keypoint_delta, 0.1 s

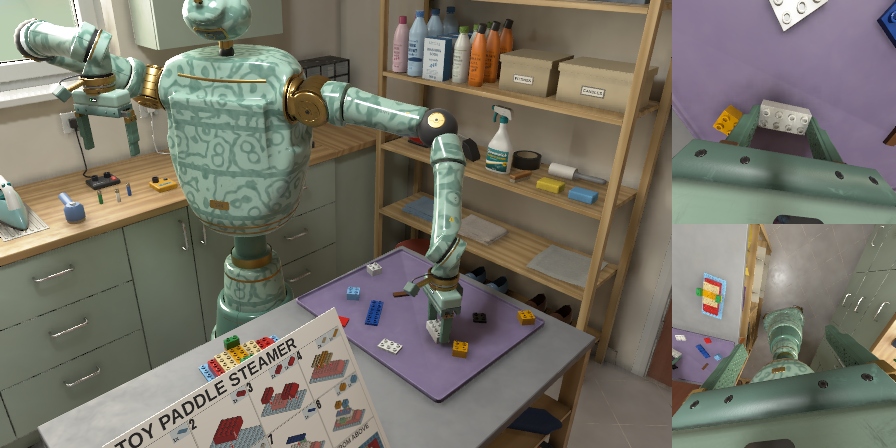R -487 393 1151, 0 100 0, -94 0 35, 110. L 230 811 1056, -1 100 0, -23 0 97, 63. Base. Camera 838, 0 45 89, 100 1 0

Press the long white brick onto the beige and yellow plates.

R500500500 L497478499503501490497501509 B500500500
